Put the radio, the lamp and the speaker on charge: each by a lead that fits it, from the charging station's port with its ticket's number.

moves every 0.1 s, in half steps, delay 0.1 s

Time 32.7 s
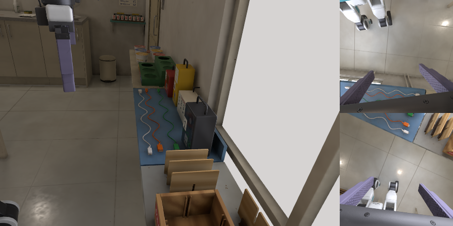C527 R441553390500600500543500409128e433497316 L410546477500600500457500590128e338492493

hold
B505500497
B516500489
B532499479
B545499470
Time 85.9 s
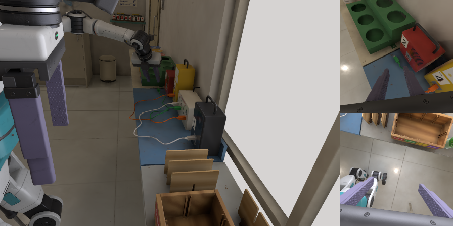C527 R463553321500600500526500403128e426520265 L489600533518581555598488486041e406537514

L514518522501484496500
L507508509
hold
hold
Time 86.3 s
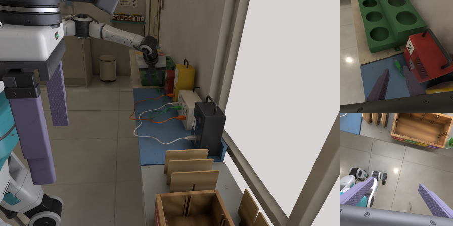C527 R463553321500600500526500403128e426520265 L491603537513581557599486497041e410538512

L502512511
L505528523498500499500
L508540532
L507544534
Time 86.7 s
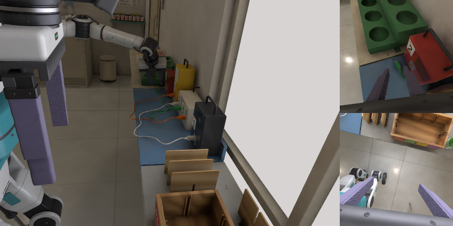C527 R463553321500600500526500403128e426520265 L492607540513581557599486497041e410541512

L506540530
L507532524
L505522517
L503516510500500500484
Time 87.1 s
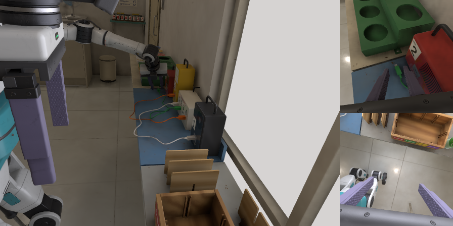C527 R463553321500600500526500403128e426520265 L493615546513581557599486497041e411544511

L502508505
L502504501
L500504500
hold
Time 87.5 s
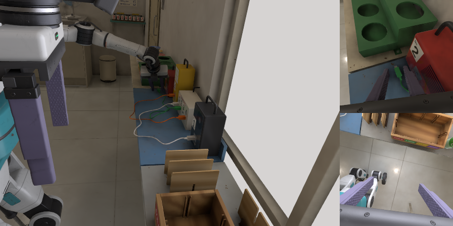C527 R463553321500600500526500403128e426520265 L494617547513581557599486497033e412545510

L499502502501500498476
hold
L500504500
hold
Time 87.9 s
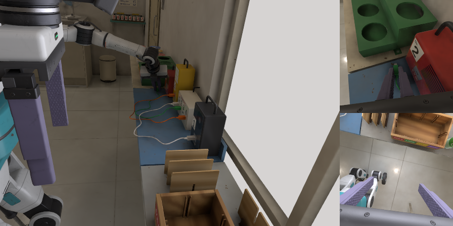C527 R463553321500600500526500403128e426520265 L494617547514581557599485497013e411545510

hold
L495480496499508504500
L491456490500518506500
L486436486501534509500
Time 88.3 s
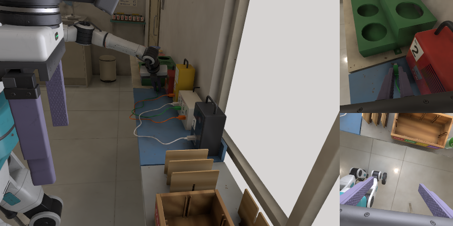C527 R463553321500600500526500403128e426520265 L493614546515581556599487492013e409543512

L483434481503550510500
L483450483503566510500e421468544
L483474483503576510500
L484494486502580507500
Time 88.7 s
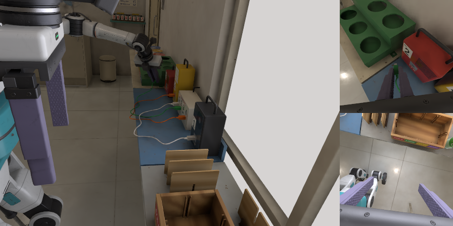C527 R463553321500600500526500403128e426519265 L490602543531581549588495453013e392536522

L488504487502580505500
L497508490503578503500
L507512492504572501500
L527518497502560501500
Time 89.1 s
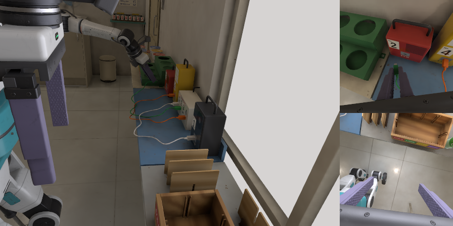C527 R463553321500600500526500403128e426519265 L488603540549582529553498415013e380537525

L540520501502546501500
L539516503502528501500
L528510504503514499500
L515506501
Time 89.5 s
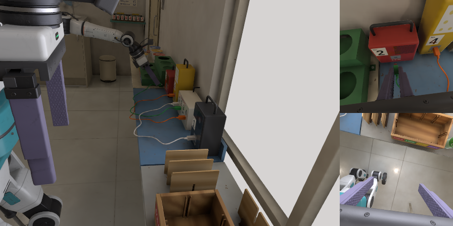C527 R463553321500600500526500403128e426519265 L495606540556582511519499402013e384540524

L504502499500502500500
hold
hold
hold
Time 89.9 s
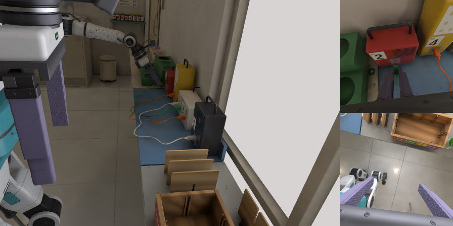C527 R463553321500600500526500403128e426519265 L497607540557582510518500402013e385540524

hold
L506500502
L509500503
L512502502
L512500502
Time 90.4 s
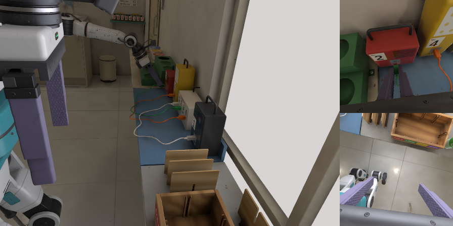C527 R463553321500600500526500403128e426519265 L498607540556582510518500402013e386540524

L512500502
L512500502
L516500503e517492495
R500500500 L525500502e524494492
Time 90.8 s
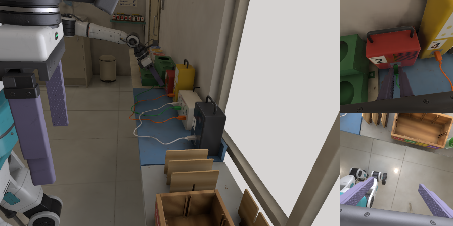C527 R463553321500600500526500403128e426519265 L500607541556582510518499402013e389540523

L531500502
L531500502
L527500503
L525500502
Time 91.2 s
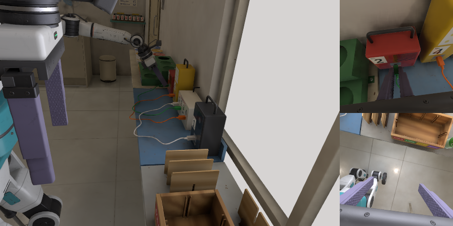C527 R463553321500600500526500403128e426519265 L504607541556583510518499402013e394540521

L528500506
L533500508
L530500506504500495500
L526498505
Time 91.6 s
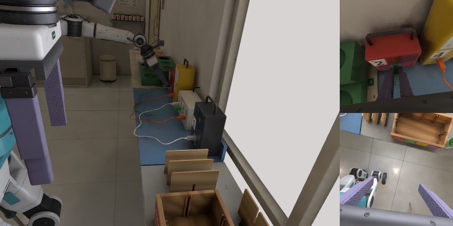C527 R462553321500600500526500403128e426519265 L506607542554584509518499402013e397541519

L516498503
L506498502
L502498501
L498498499
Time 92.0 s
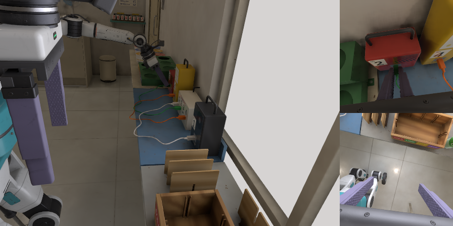C527 R463553321500600500526500403128e426519265 L506607542555583510518500402013e395540520

R502500501 L497498501
hold
hold
hold
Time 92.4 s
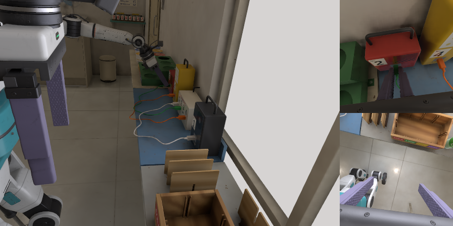C527 R463553321500600500526500403128e426519265 L506608542556582510517500402013e395540521

L497498501500500500512
hold
hold
hold
hold
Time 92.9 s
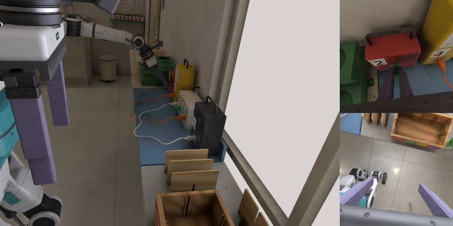C527 R463553321500600500526500403128e426519265 L506607542556582510517500402014e395541521

hold
L496492499
R498500499 L489474496
L475454493
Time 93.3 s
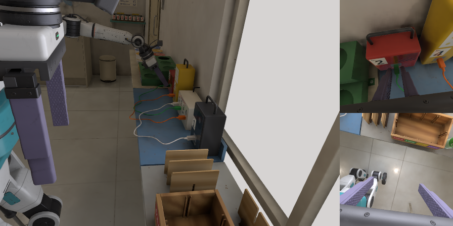C527 R463553321500600500526500403128e426519265 L505606542556582510518501402025e393539522

L462440493
R502500501 L450430493498500499540
L440424490498500499540
R500500500 L434420489499500502540
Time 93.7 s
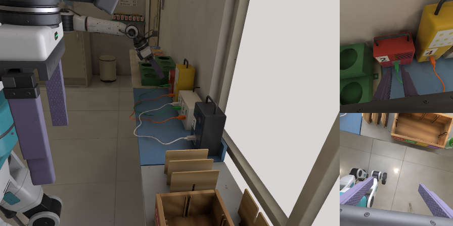C527 R463553321500600500526500403128e426519265 L495592540557582510518500402025e380535525

L431420486499500502540
L434428488499500502524
L446440490
L458456492
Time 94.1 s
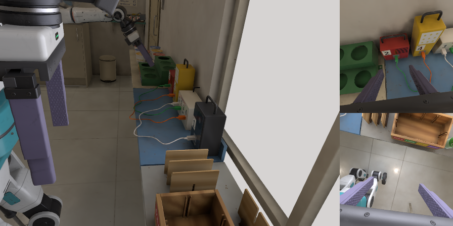C527 R463553321500600500526500403128e426519265 L481576538557582511518500402080e368532527

L470468494
L482482496
L494492500
hold
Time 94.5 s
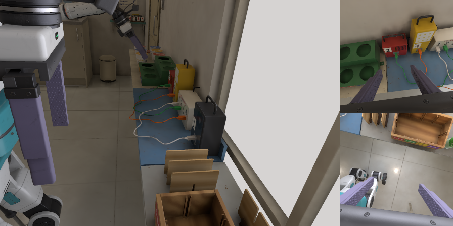C527 R463553321500600500526500403128e426519265 L476570536556582511518500402080e365532527

hold
hold
hold
hold
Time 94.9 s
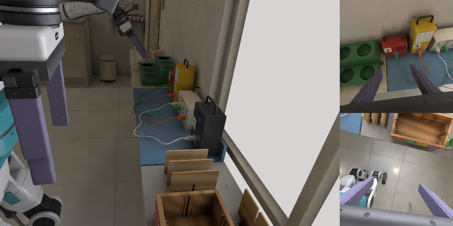C527 R463553321500600500526500403128e426519265 L476569537556582510518500402080e365532527

hold
hold
hold
hold
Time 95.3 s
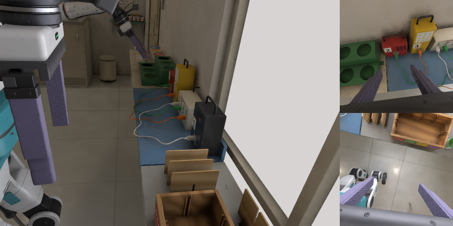C527 R463553321500600500526500403128e426519265 L476569537556582510518500402080e365532527

hold
hold
hold
hold
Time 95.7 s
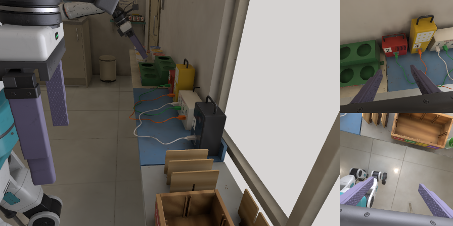C527 R463553321500600500526500403128e426519265 L476569537556582510518500402080e365532527

done
